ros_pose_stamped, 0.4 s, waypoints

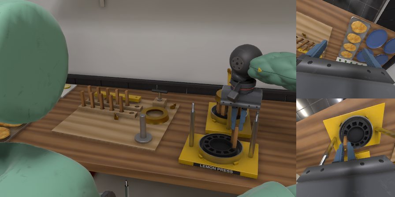R 622 -397 124, 0 0 -100, 21 98 0, 11. L 697 375 317, 0 0 -100, 0 100 0, 110. Camera -158 -247 582, 89 14 -43, 15 -99 -2
right_pose: {position: {x: 0.6223, y: -0.3975, z: 0.1244}, orientation: {x: -0.105, y: -0.995, z: -0.002, w: 0.002}}
right_gripper: {position: 0.0110}
left_pose: {position: {x: 0.6967, y: 0.3754, z: 0.3168}, orientation: {x: 0.000, y: -1.000, z: 0.000, w: 0.001}}
left_gripper: {position: 0.1100}

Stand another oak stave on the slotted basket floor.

right_pose: {position: {x: 0.6216, y: -0.3985, z: 0.1159}, orientation: {x: -0.105, y: -0.995, z: -0.002, w: 0.003}}
right_gripper: {position: 0.0000}
left_pose: {position: {x: 0.6969, y: 0.3751, z: 0.3168}, orientation: {x: 0.000, y: -1.000, z: 0.000, w: 0.001}}
